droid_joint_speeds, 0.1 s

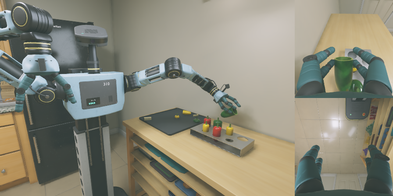R joints -11 133 39 106 -43 95 128, 382 -250 1219, 0 0 -100, 0 100 0, 112, tips 19 -66 131, 19 66 131, -19 66 131, -19 -66 131. L joints 115 21 115 78 118 71 160, 523 650 1054, 84 5 -55, 4 -100 -2, 41, tips 19 29 131, 19 -29 131, -19 -30 132, -19 30 131. Torso joints 710. Base. Camera 906 -276 1330, -78 58 -23, 60 80 -1

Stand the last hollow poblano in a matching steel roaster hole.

[0.00, 0.00, 0.00, 0.00, 0.00, 0.00, 0.00, 0.00, 0.000, 0.000, 0.000, 0.000, 0.000, 0.000, 0.000, 0.000, 0.000, 0.000, 0.000, 0.000, -0.33, -0.04, 0.21, -0.70, 0.19, -0.36, 0.40, 0.63, 0.000, 0.000, 0.000, 0.000, 0.000, 0.000, 0.000, 0.000, 0.000, 0.000, 0.000, 0.000, -0.002, 0.000, 0.000, 0.00]
